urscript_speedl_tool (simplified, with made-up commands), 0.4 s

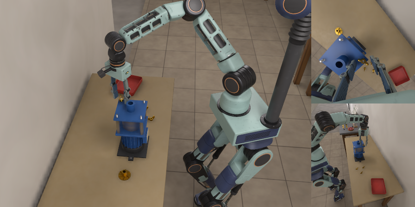R -156 939 1103, 0 100 1, -82 0 58, 53. Base. Camera 1212, 0 66 75, 100 0 0

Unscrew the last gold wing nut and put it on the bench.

speedl(in_tool([0.002, 0.000, -0.001, 0.02, -0.01, 1.55]), a=5)
rq_move(157)
set_base([0.000, 0.000, 0.000])
